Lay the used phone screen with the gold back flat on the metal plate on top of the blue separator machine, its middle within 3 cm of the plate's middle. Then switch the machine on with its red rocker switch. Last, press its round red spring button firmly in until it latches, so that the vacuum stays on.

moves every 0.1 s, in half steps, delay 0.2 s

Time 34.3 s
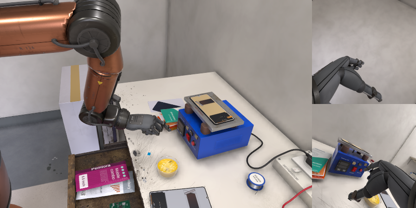C534 R505623402551582527585456471048t513498605i512581605m505537562r491533556e474528368 L315556466556497583581524446081t513510603i518411604m503411605r489410602e253522394

hold
Rt504502501i501502500m500500501
R501500498t527518500i502511497m500499513r500500505
Rt546541489i506527488m498524538r499507528
Rt544561473i508534479m498568537r496542544
Rt516569461i508525482m499586512r494579527
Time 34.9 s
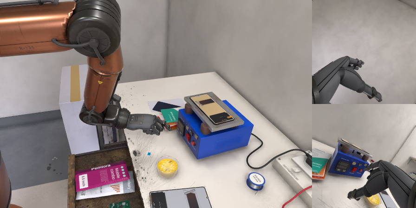C534 R505623402551582527585456471046t520501606i513584605m505536565r491533557e474528368 L315556466556497583581524446081t513510603i518411604m503411605r489410602e253522394

Rt490555465m501566489r495581498
Rt481531481i502505494m501530484
Rt488510495i501501499m500507494
Rt495499504i501496505m500480512r500496503
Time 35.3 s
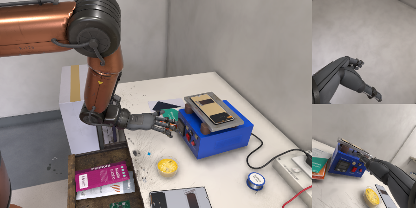C534 R506623402551582527585456471029t561575569i522617585m503616596r486603597e474528367 L315556466556497583581524446081t513510603i518411604m503411605r489410602e253522394

Rt494491511i502484513m500433510r502455518
Rt488486514i502480515m501414477r505418498
Rt482484511m501435454r506423463
Rt484489506i501491505m501474457r503456451
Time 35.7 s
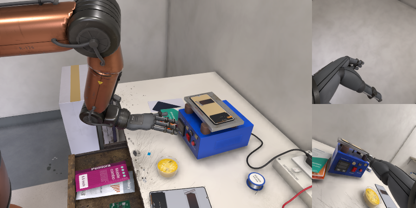C534 R506623402551582527585456471010t547583568i523613589m504598604r486608594e474528367 L315556466556497583581524446081t513510603i518411604m503411605r489410602e253522394

Rt491493503i500493504
Rt497498501i500494503
Rt500498500m500500495r500500495
R506516501r500501496
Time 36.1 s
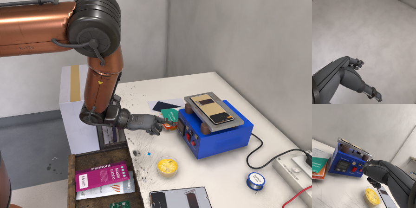C534 R506623402551582527585456471000t528568579i525596600m505533559r491531555e474528368 L315556466556497583581524446081t513510603i518411604m503411605r489410602e253522394

R519544502
R532560506t499499500
R543558511
R536540512
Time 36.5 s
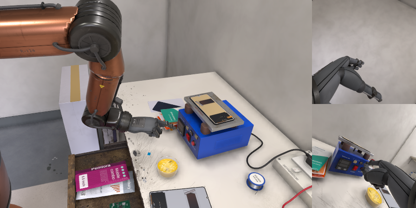C534 R507627402551582527585456471000t528566579i525592602m505533554r491532550e475532368 L315556466556496583581524446081t513510603i518411604m503411605r489410602e253522394

R517516505e500520496
Re501504494
hold
hold
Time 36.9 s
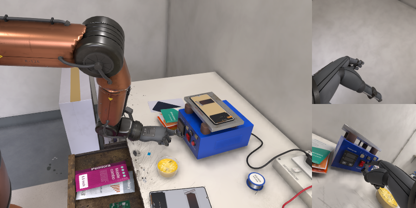C534 R514636404551582527585456471000t527565579i525592602m505533554r491532549e475540369 L315556466556497583581524446081t513510603i518411604m503411605r489410602e253522394

R502498501
R505500502
R509500504
R509500504
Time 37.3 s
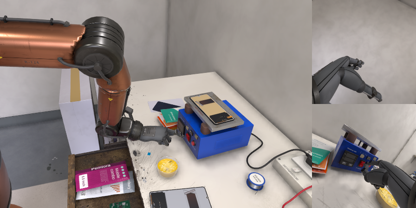C534 R515636404551582527585456471000t527565579i525592602m505533554r491532549e475540369 L315556466556496583581524446081t513510603i518411604m503411605r489410602e253522394

R510500502
R512500503
R509500504
R507500503
